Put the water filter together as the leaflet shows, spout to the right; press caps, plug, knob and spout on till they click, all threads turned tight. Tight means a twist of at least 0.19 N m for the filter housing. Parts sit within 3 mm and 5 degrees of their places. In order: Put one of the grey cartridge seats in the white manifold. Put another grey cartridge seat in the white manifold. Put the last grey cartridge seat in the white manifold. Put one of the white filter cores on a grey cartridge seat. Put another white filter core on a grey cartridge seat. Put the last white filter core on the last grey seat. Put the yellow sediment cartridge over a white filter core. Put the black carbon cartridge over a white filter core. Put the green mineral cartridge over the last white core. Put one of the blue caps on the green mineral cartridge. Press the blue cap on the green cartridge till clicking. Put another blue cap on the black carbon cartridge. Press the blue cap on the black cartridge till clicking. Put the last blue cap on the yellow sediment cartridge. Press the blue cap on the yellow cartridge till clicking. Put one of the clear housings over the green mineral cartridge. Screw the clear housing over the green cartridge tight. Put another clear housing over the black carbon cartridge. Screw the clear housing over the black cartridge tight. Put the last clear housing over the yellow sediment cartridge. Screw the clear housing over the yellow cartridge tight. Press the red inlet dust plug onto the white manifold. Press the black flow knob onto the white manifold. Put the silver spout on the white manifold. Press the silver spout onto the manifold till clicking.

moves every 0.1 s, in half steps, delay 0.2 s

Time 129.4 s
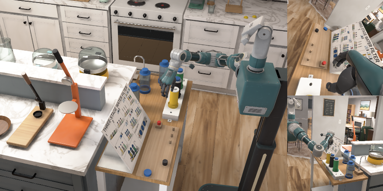C537 R538778630500600501442501418056t515511625i523582625m506582625r490541566l478539559e613759695

R471514384
R471518384
R472524386
R470528386
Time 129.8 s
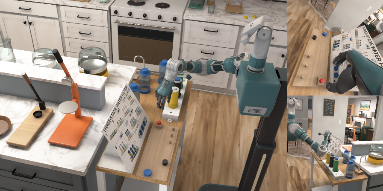C537 R531781607500600501442501418056t515511625i523582625m506582625r490541566l478539559e596766682

R471534388
R471538388499500503500
R474542389
R474544389
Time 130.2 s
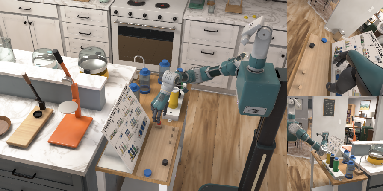C537 R525788584500600501442501418056t515511625i523582625m506582625r490541566l478539559e583771666

R473544392
R473542392498500501500
R473542392
R472544390
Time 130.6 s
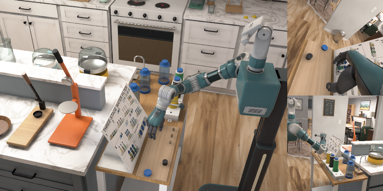C537 R519796563500600501442501418056t515511625i523582625m506582625r490541566l478539559e576774648

R472544390
R472544390e471472412
R473544394e464450422
R477548412e466446432
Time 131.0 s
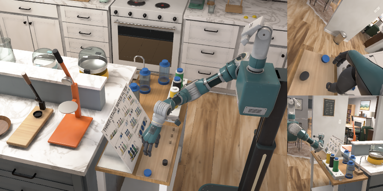C537 R513805541500600500443500418056t515511625i523582625m506582625r490541566l478539559e572775629

R483550431498500501500e479458442
R490546463e487474464
R494534487e492484486
R499520503e496494502
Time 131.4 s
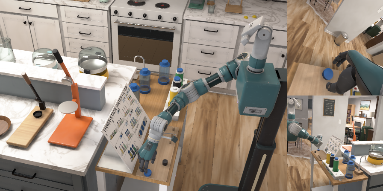C537 R508815524500600501443501418056t515511625i523582625m506582625r490541566l478539559e566765614

hold
hold
hold
hold
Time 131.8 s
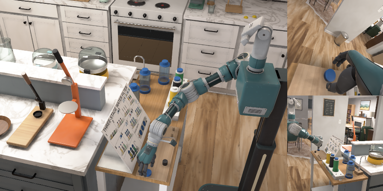C537 R507818523500600500443500418056t515511625i523582625m506582625r490541566l478539559e564763613

hold
R503500503
hold
R503500503
R503500501
hold
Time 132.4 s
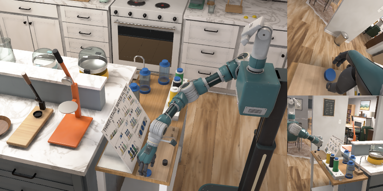C537 R507819524500600500443500418056t515511625i523582625m506582625r490541566l478539559e565764613

hold
R500512500t500506500i500495500m500495500
R500522500e499496494
R501526502i500495500m500495500e498494495
R500516500t500504500i500495500m500495500e495490498
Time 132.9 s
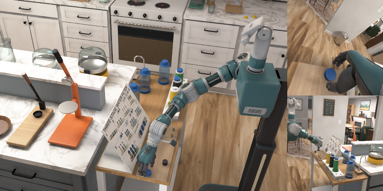C537 R507820524500600500443500418051t515514625i523580625m506580625r490541566l478539559e565764613

Rt500504500i500495500m500495500
Rt500504500i500495500m500495500
Rt500505500i500495500m500495500
Rt500505500i500495500m500495500
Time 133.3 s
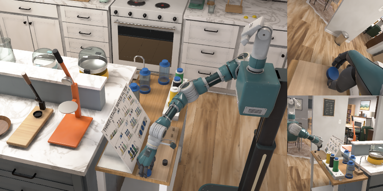C537 R507823524500600500443500418040t515519625i523574625m506574625r490541566l478539559e564763613

Rt500500499i500495500m500499500
R503500501t500507498i500497499m500497498
Rt501514497i500495499m500495498r500500497l501500498
hold
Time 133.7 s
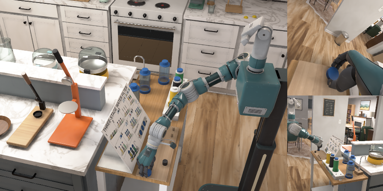C537 R507823524500600500443500418036t515519625i524570626m506571626r490541566l478539559e564763613

Ri499495499r500500497l501500497
R502492499m500494498r500500497
R502480499l501500498e489478505
R506466515r500500497l500500498e482470528
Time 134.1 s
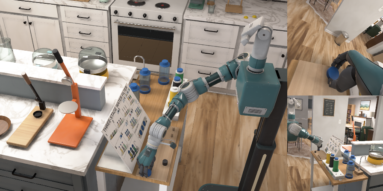C537 R507823524500600500443500418034t515522624i524570626m506571625r490540563l479539557e564763613

R514456542e483474560
R525456572r500501497l500500498e491488589
R532458593t501514497i499493498m500493498r500501497l500501498e499490607
R536462602t501516497i499492498m500492498l500501498e507488615
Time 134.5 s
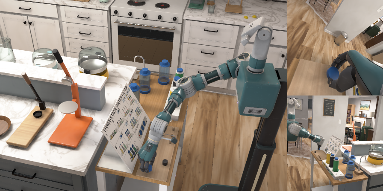C537 R509817529500600500442500418033t515522624i524570626m506571625r490540560l479540554e561758619

R537462604t501518496r500501498l500501498e516492613
R537464604e528498608
R537464604r500501499l500501499
R535464605i499492498m500491497r500502499
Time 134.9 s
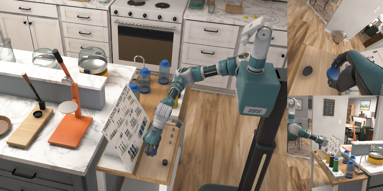C537 R515809549499600499442499418033t515522624i524570625m506570625r490542557l478541552e563756641

R535464605
R535464605
R534464603
R534462603
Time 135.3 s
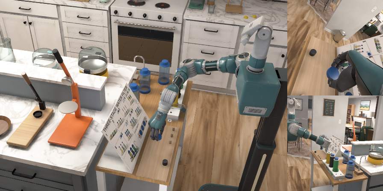C537 R522802570499600499442499418033t515522624i524569625m506570625r490543556l478542551e570754662

R536462602502498499500e562462587
R535462605e567456584
R535464605
R535464605
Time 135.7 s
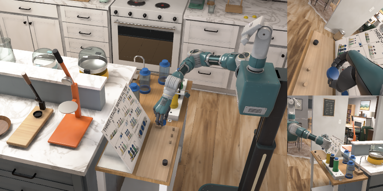C537 R529794591499600500443499418033t515522624i524569625m506570625r490543556l478542551e582749681

R534462603
R534462603
R534464603
R534464603
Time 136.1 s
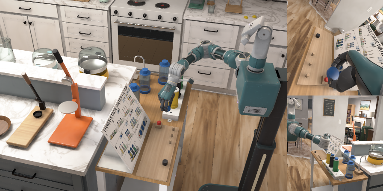C537 R536787613499600500443499418033t515522624i524569625m506570625r490543556l478542551e598741695

R534464603
R534462603502500499500
R534464603
R532472593
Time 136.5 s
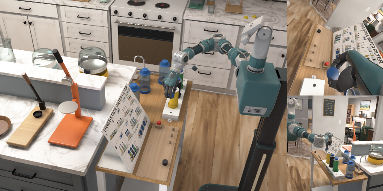C537 R543780634499600499443499418033t515522624i524569625m506570625r490543556l478542551e617734704

R528490579
R519508553
R509520525t502512498i499494499m500494498
R502522504
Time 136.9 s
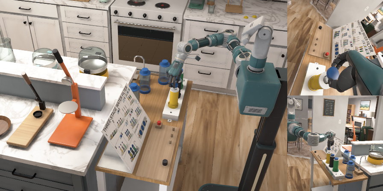C537 R549775652499600500443499418033t515522624i524569625m506570625r490543556l478542551e633727708

R501512497
hold
hold
hold
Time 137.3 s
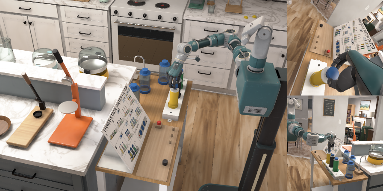C537 R549779654500600500443500418033t516522624i524570625m506570625r490543556l478542551e635727708

hold
R500500496
R499498494
hold
hold
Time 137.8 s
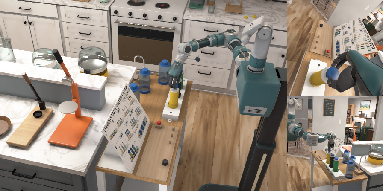C537 R549779654500600500443500418033t516522624i524570625m506570625r490543556l478542551e635727708

hold
R503502497
R504506498t500512498
R504508498
R502506499
R501506497
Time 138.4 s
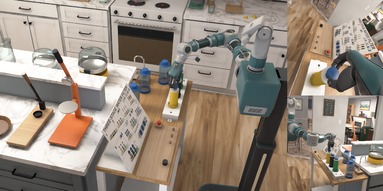C537 R549779654500600500443500418033t516522624i524570625m506570625r490543556l478542551e635727708

R501506497
R503506497
R503506497
R503506497
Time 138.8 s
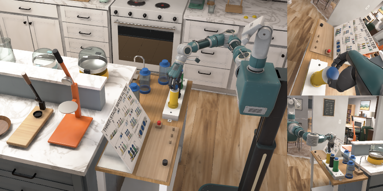C537 R549781654500600500443500418033t516521625i524570625m506570625r490543556l478542551e635728708

R501504497
R501502497
hold
hold
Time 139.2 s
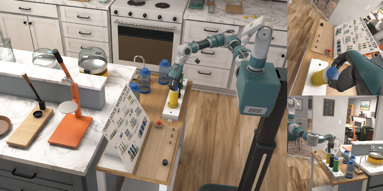C537 R550782654500600500443500418033t516521625i524570625m506570625r490543556l478542551e635728708

hold
Rt500506499i499497499m500497499
Rt501500500i500499500m500499500
Rt500499500i500501500m500501500
Rt500499500i500502500m500502500
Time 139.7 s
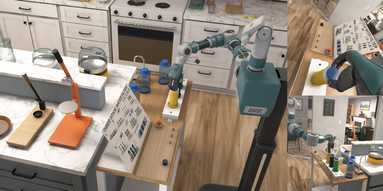C537 R549782654500600500443500418034t516521625i524570625m506570625r490543556l478542551e635728708

R501492497t500499500i500503500m500503500
R501486497t500498500i500503500m500503500
R499480494t499495500i500506500m500505500r500498504l500499503
R498480490t499497500
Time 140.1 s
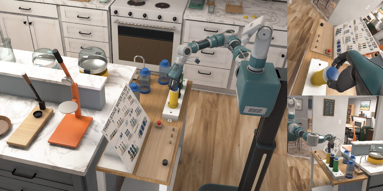C537 R549782654500600500443500418039t516519625i524573625m506573625r490543556l478542551e635728708

R486486478r500498507l501498506
R476492469r500500504l501500503
R474498466r500500504l500500503e463508496
R479502472l500500502e472504497
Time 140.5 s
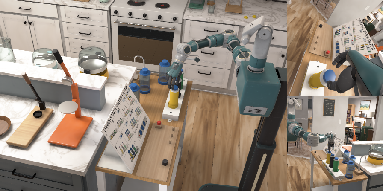C537 R548778651500600500443500418047t515516625i524578625m506577625r490541561l478540556e633728708

R490508482r500500502
R499514492
R504516498r500499501l501500501
R504518498r500499501
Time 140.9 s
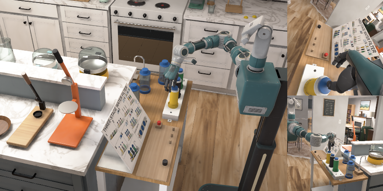C537 R543779647500600500443500418047t515516625i524578625m506577625r490541564l478540558e626730707

R504522498
R502524499r500500501l500499501
hold
R502520499
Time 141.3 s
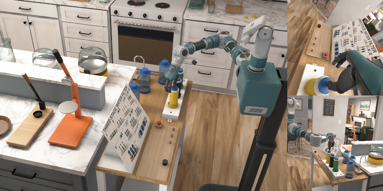C537 R544780647500600501443501418047t515516624i524578625m506577625r490540566l479539559e626730707

R504510498
R504500498t501500500
R504498498
hold
hold
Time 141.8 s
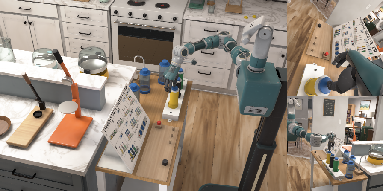C537 R544780647500600501443501418047t515516624i524578625m506577625r490540566l479539560e626730707

hold
hold
R501486497t500495500i500504500m500505500
R502474504t500494500
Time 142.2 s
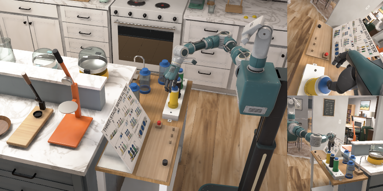C537 R544780647500600500443500418047t515516624i524578625m506577625r490540566l479539560e626730707

R499466529500502500500
R499470562500504500500t500499500
R494480592500506500500
R495490609500508500500
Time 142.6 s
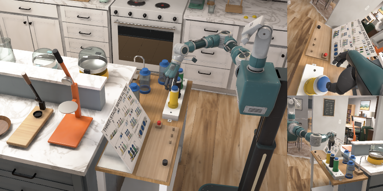C537 R544776649500600500443500418056t515511624i524582625m506582625r490540566l479539560e627729707

R494496616500508500500
R494498616500508500500
R495498613502508499500
R495498613503508501500
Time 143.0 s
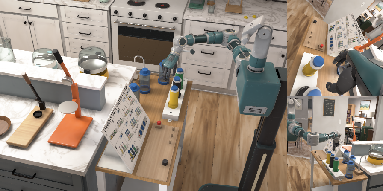C537 R542773670500600500439499421056t515511624i524582625m506582625r490540566l479539560e634726708

R495498613503508501500
R494498616500508500500
R494498616500508500500
R493500614502508499500e464506498
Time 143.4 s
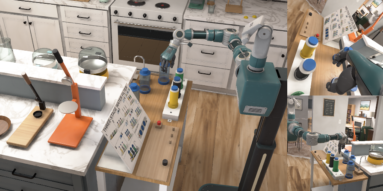C537 R541773694499600500434499425056t515511624i524582625m506582625r490540566l479539560e635726708

R495498613502508499500e455506496
R494498612502508499500e444508492
R496510596502508499500e441510491
R497522573
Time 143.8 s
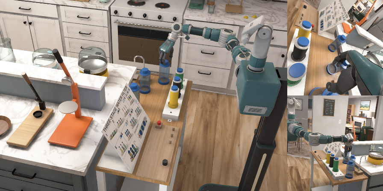C537 R540773718500600499430499428056t515511624i524582625m506582625r490540566l479539560e629727707

R501528541
R501526513
R502516499
R502506495
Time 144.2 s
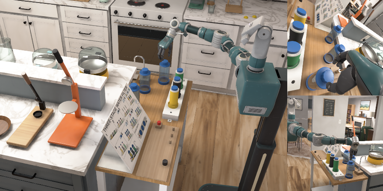C537 R539777734500600499428499431056t515511624i524582625m506582625r490540566l479539560e620729706

hold
hold
hold
hold
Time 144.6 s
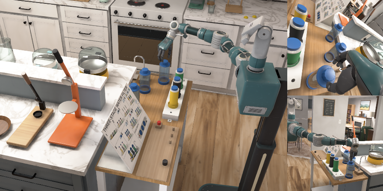C537 R539779734500600500428500431056t515511624i524582625m506582625r490540566l479539560e620730706

hold
R503496497
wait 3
R504516494t500506500i500495500m500495500
R504532494
R504538494i500495500m500495500
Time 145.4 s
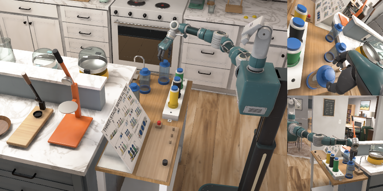C537 R539779734500600500428500431056t515511624i524582625m506582625r490540566l479539560e620730706

R501526497t500504500i500495500m500495500
R503514497t500504500i500495500m500495500
R503504497i500495500m500495500
Rt500499500i500495500m500495500
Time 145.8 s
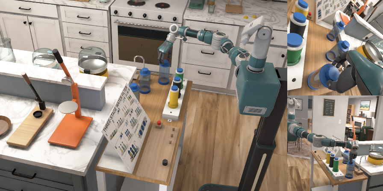C537 R539785734500600500428500431043t515517624i524576626m506576625r490540566l479539560e619732705

Ri500495500m500495500
Rt500503500i500498500m500499500
Rt501514498i499497499m500497499r500500498l500501498
Rt501522495i499493498m500494497r500500497l501500497
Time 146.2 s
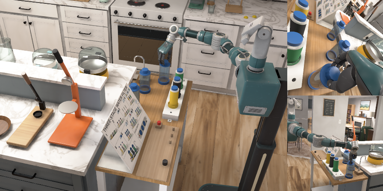C537 R539786734500600500428500431038t515517624i524569626m506570626r490540566l479539560e619732705

Rt501522494i499490497m500491496l501500497
Rt501522495i499488497m500488496r500500497l501501497
R502492495r500500497l501500497
R503480497l500500498
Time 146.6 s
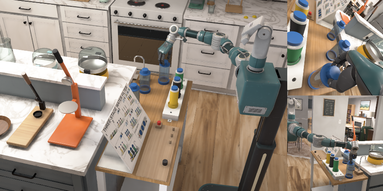C537 R539786734500600500428500431034t515522624i524570625m506571625r490540563l479539557e619732705

R506460493501498502500r500500497l500500498
R510436489501492502500
R517414479500482500500r499501497l500501498
R521398473500472500500
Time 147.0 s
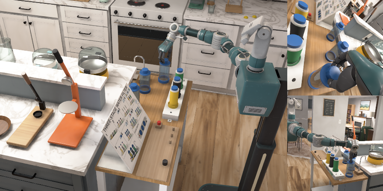C537 R539782734500600500429500430034t515521624i524570625m506571625r491540560l479540554e620731706

R525394467500468500500
R525394467500466500500t502522494r500501498l500501499e488472497
R527394466500464500500e481468497
R529396466499464498500
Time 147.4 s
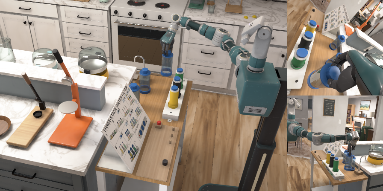C537 R543762729499600500443500418034t515521624i524570625m506571625r490541558l479541552e621727706

R530406463499466498500r500502499l500501499
R532424462499470498500
R531436460500472500500e497476499
R539450450500470500500e520476502
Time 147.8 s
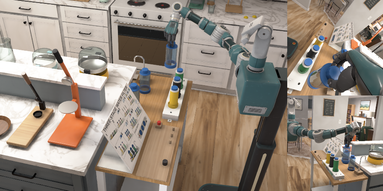C537 R549743723499600500464500407034t515521624i524570625m506571625r490543556l478542551e619721706

R556464434500468500500e545482509
R563482429499470498500e556494508
R553494437499474498500
R534508457497484499500
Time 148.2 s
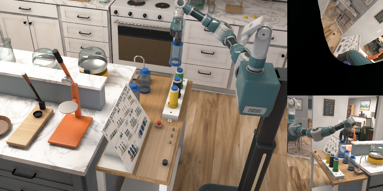C537 R557734712499600501484500401034t515521624i524570625m506571625r490543556l478542551e624717707

R515518478497492499500
R504520494
R501510497500500500500
hold
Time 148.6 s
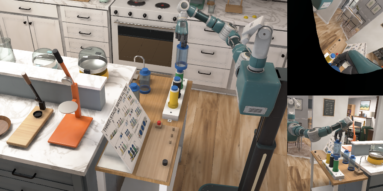C537 R563737705500600500494500400034t515521624i524570625m506571625r490543556l478542551e631718708

hold
hold
R500506496
R497514493t503522494
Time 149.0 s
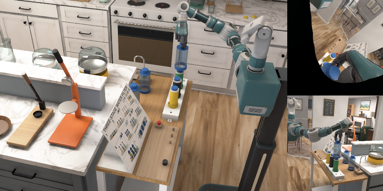C537 R563738705500600500494500400034t515521624i524570625m506571625r490543556l478542551e632718708

R497526493
R499532494
R503536497500494500500
R503532497500484500500
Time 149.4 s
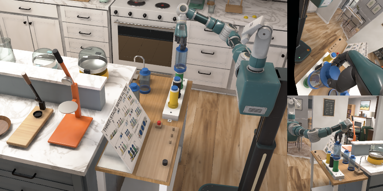C537 R562741705500600500494500400034t516521624i524570625m506571625r490543556l478542551e632719708

R503534497500474500500
R501540497500466500500
R501544497500462500500
R502542499501460502500
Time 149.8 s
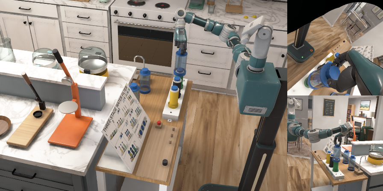C537 R562749705500600500507500400034t516521624i524570625m506570625r490543556l478542551e632720708

R504542498501460502500
R503542497500460500500
R503544497500460500500
R503542497500462500500
